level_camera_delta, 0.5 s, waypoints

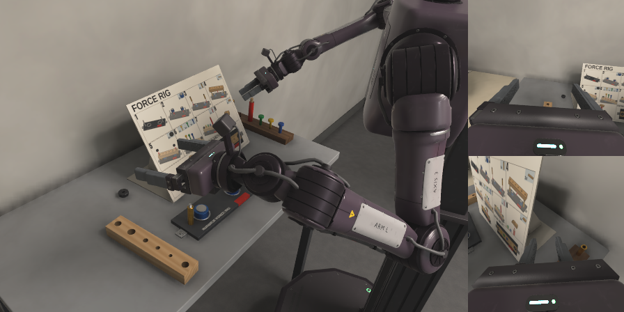R 65 532 1212, -80 57 -20, -24 0 97, 38. L -109 367 533, -86 18 47, 48 2 88, 110. Base. Camera 684, 3 55 83, 100 -5 0

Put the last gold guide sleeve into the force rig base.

R462520594500505500500 L500500499 B500500500
